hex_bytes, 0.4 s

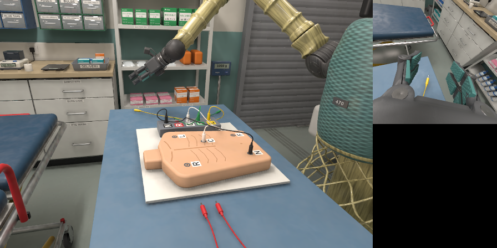R -219 259 1127, -76 59 26, 32 1 95, 70. Base. Camera 435, 1 40 92, 100 -3 0

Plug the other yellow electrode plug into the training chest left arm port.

48E7F092282AAE07E0A07800800800
